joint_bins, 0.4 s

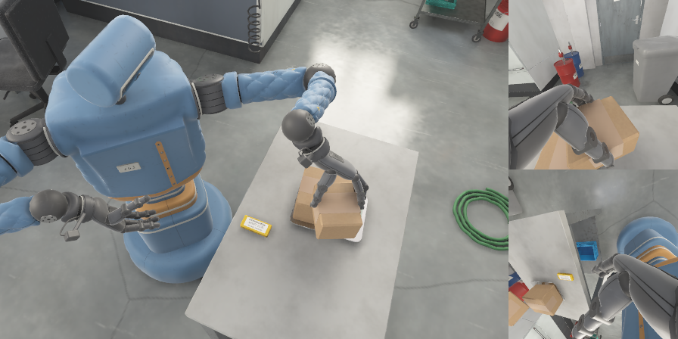R joints 112 54 -87 139 -77 43 -4, 400 -12 182, 3 100 -6, 3 -7 -100, 96, tips 17 -13 122, 29 102 125, 6 107 125, -18 107 121. L joints 128 71 -89 115 63 -100 113, 573 425 229, 41 -15 -90, -35 -94 0, 94, tips 18 10 123, 29 -101 124, 6 -101 124, -17 -101 122. Torso joints 202. Camera 864 92 940, -53 21 -82, 37 93 0

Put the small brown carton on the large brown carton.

128 128 128 128 128 128 128 255 128 128 128 128 128 128 128 128 128 128 128 128 129 188 142 155 152 164 56 211 127 128 128 129 128 128 128 128 128 128 128 128 128
